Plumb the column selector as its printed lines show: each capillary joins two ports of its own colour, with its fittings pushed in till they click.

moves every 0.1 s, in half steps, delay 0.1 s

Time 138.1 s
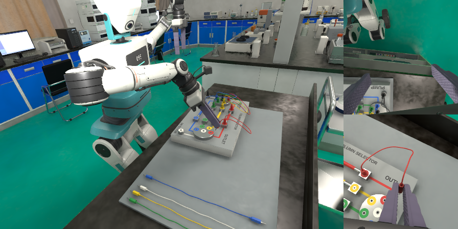C532 R534609403556582488481499402011e446540356 L506568540500600500531500595128e485535604

R484500529484564465500
R484506531482556469500
R482516533485542478500e600512604
R488524521491526486500e562500579
R499532504e528500541
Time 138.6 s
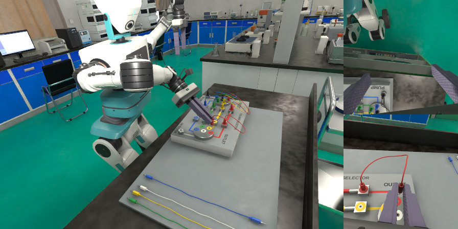C532 R529611411561560448435500424011e473543378 L507568541500600500531500595128e485535604

R504528496
R503514497501500501500
hold
hold
hold
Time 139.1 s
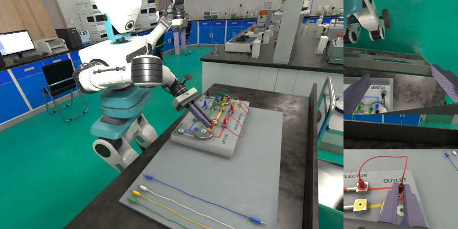C532 R529616412560558444432500427011e477543383 L507568541500600500531500595128e485535604

R500508497
R500516497
R499516499
R500510500
R500508500
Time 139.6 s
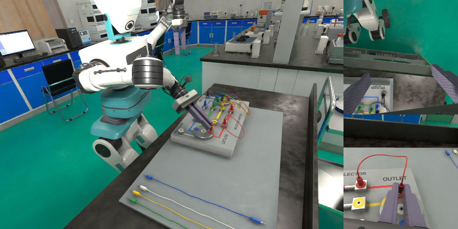C532 R529618411560558444432500427011e477545383 L507568540500600500531500595128e485535604

R500510500
R499514499
R499518499500502503500
R499522499501502504500
R497524497503500506500
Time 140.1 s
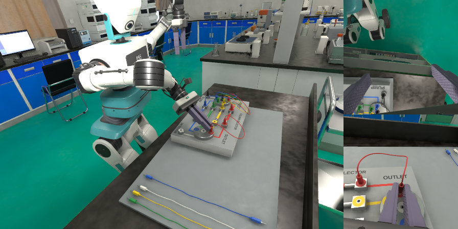C532 R529620412560557444431500427011e478547384 L506568541500600500531500595128e485535604

R496530496504500507500
R496534496504500510500
R494534497
hold
hold
